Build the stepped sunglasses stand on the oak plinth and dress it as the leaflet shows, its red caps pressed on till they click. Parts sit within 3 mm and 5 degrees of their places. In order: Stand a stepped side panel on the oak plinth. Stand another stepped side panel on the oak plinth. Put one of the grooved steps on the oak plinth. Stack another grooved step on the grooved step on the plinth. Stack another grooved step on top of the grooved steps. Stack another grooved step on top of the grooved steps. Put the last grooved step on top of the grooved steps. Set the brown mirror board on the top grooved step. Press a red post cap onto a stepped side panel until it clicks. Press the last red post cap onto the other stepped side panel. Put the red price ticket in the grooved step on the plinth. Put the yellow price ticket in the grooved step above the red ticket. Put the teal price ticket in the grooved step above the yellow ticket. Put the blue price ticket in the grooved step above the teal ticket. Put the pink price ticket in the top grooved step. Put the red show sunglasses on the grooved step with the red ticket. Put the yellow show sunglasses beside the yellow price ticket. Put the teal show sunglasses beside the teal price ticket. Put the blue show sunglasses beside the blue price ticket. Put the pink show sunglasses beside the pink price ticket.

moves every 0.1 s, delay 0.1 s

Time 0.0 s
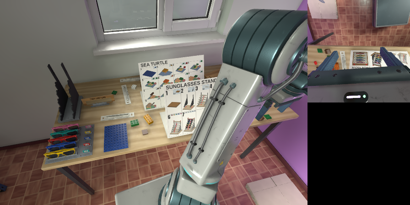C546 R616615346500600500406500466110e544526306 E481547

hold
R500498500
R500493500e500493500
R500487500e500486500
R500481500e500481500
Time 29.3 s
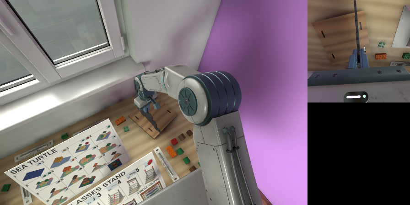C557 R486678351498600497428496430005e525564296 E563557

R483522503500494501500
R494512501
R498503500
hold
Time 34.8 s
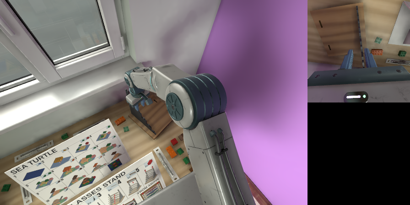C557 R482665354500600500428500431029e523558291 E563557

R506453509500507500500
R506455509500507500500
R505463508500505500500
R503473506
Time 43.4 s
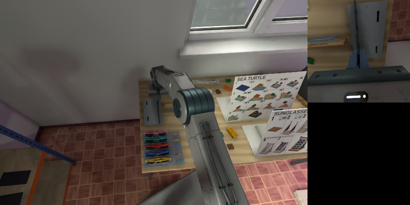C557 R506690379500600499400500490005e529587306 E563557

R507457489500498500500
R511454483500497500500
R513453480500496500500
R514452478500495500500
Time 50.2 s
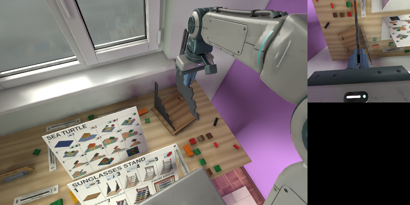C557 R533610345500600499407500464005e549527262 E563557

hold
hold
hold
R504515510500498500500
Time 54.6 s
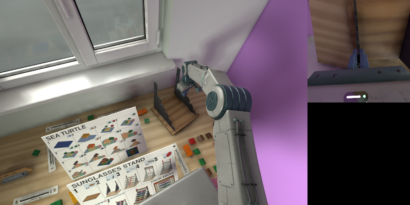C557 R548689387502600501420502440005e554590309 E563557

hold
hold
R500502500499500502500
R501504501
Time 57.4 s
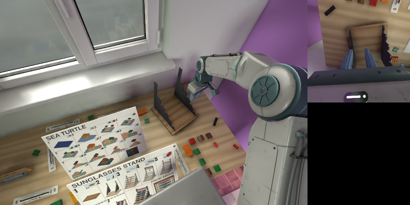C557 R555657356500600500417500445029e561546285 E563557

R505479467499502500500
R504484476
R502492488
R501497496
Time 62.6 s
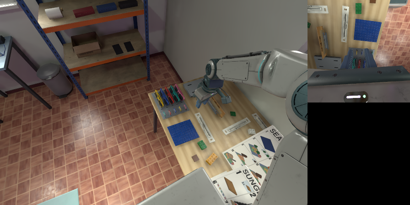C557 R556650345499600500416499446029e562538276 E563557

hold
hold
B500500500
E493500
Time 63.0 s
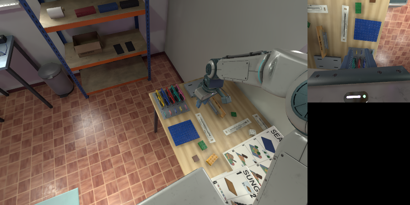C557 R556650346499600499415499447029e562538276 E563557

E472500
E442500
E410500
E381500
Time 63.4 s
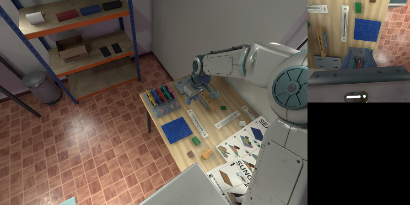C557 R533650354500600499427499431029e552538287 E552557

E360500
E348500
E346500
E354500
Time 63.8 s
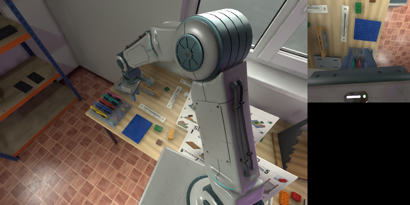C557 R457650350500600499481499402029e512538307 E516557

E372500
E399500
E433500
hold
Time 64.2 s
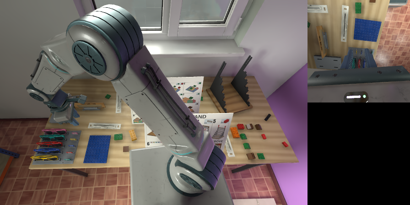C557 R408650316500600499529499404029e477538304 E489557

hold
hold
hold
hold
hold
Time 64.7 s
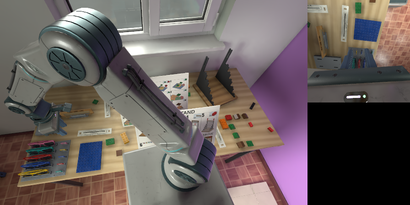C557 R404650312500600499534499406029e473538302 E486557

hold
R503516506500502500500
R505534513500504500503
R506545518500505500500
R506546519500506500500
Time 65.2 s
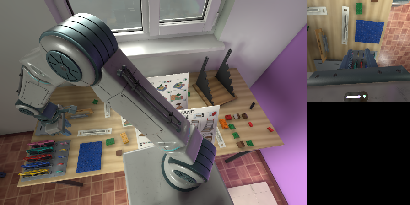C557 R406665317501600499528499404032e469543306 E486557

R507547518500507500500
R506547519501507501500
R506547520501507501500
R507547520500507500500
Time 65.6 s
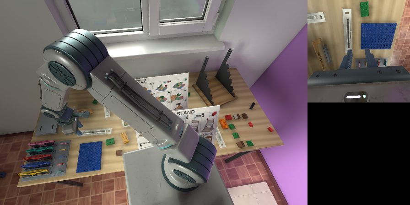C557 R408683324500600500519500402032e461554312 E486557

R508547521500507500500
R508544520500506501500
R507537514
R504528509501501500500
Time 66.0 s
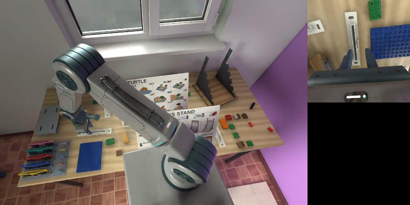C557 R411703332500600499511499401032e455568319 E486557

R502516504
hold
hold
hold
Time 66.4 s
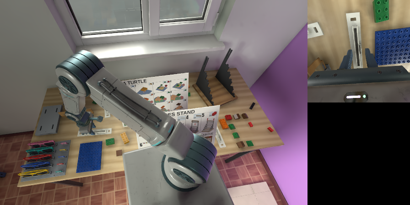C557 R411706333500600500511500401032e454571320 E486557

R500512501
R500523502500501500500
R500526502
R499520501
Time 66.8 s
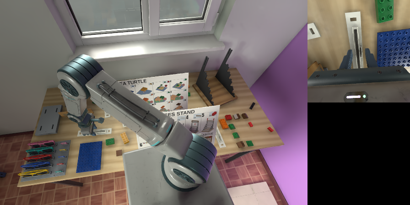C557 R411714334500600500510500401032e452577321 E486557

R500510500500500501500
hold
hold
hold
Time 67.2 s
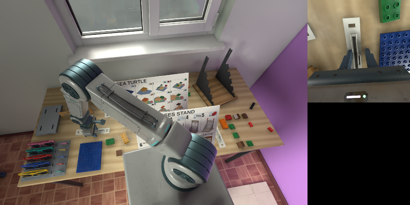C557 R411716334500600500510500401033e451579322 E486557

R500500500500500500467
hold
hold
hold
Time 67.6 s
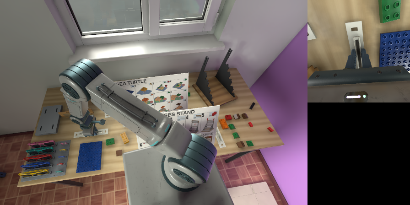C557 R411716334500600500510500401013e451579321 E486557

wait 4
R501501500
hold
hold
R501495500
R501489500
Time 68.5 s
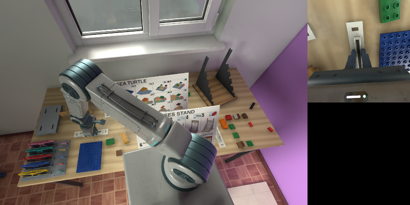C557 R412715334500600500510500401013e451579321 E486557

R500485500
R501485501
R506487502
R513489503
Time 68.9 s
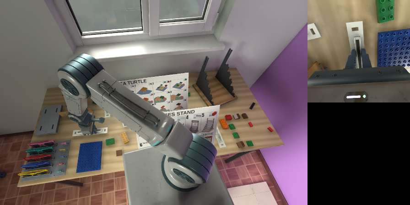C557 R413709334500600500510500401013e454573321 E486557

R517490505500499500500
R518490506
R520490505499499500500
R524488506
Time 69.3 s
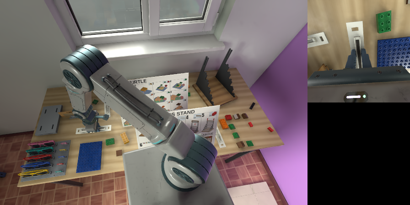C557 R420705337500600500511500401013e458568324 E486557

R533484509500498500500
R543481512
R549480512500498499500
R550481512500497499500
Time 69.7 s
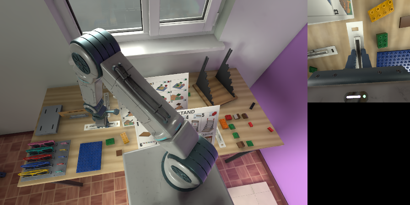C557 R437697341500600500514500401013e469557328 E486557

R550482513500497500500
R551483513500498500500
R551484512500498500500
R551485512500498499500
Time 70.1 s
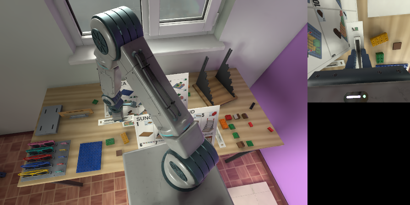C557 R462689347499600500518500402013e484548332 E486557

R552486512499498499500
R552487512499498500500
R552489512500498500500
R552490512500498500500
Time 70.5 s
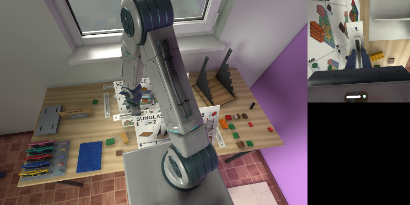C557 R481684352499600500521500402013e501541336 E486557

R552491512500497500500
R553492512
R553493511500498500500
R553494511500498499500
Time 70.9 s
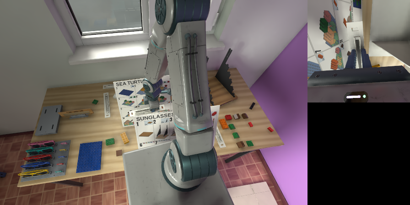C557 R507681358499600500525500403013e520538337 E486557

R553496512500498499500
R553497512500498500500
R554497511500497500500
R554498511
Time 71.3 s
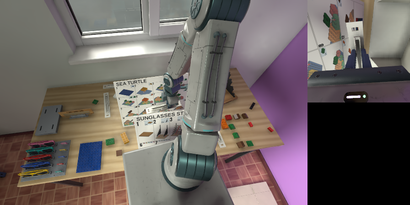C557 R527679363500600500528500404013e540538336 E486557

R553499512500498500500
R553500513500498500500
R553501512500498500500
R553502512500498500500
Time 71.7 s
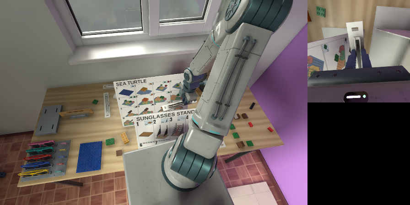C557 R550679369499600500531500405013e559540333 E486557

R553503512500498500500
R552504513501497500500
R552505513
R552506514500498500500
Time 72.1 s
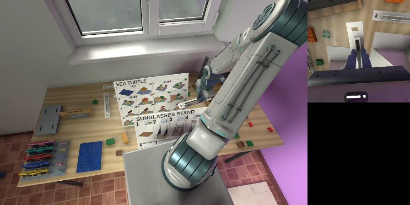C557 R576681375499600500535500406013e575546330 E486557

R552508514500498500500
R551509515500498500500
R550511516500498499500
R547512516500498499500
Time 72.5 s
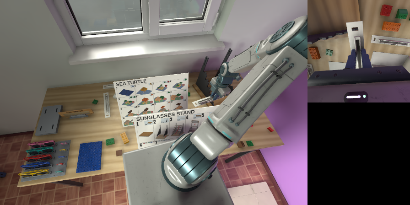C557 R595685381499600499537500407013e588557328 E486557

R539511514501498500500
R531509512501498500500
R526509511
R525510511500499500500
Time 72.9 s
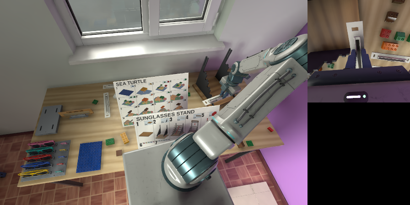C557 R610690387499600500540500408013e596567328 E486557

R524511511500499500500
R523511510
R520513511500499499500
R517515512
